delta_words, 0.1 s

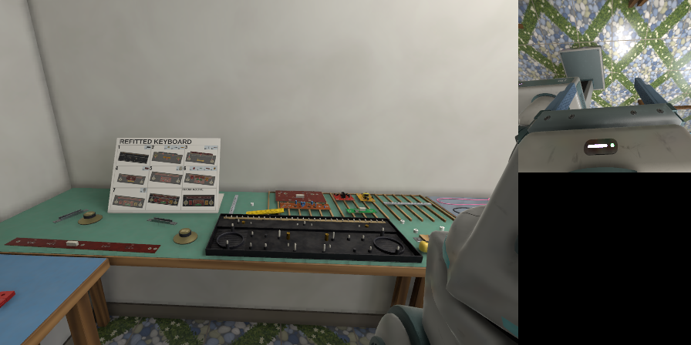R 399 208 287, 0 100 0, 100 0 0, 110. Base. Camera 445, 0 30 95, 100 -1 0

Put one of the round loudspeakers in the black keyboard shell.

R down 1 away 2 tipaway 0 B537501528
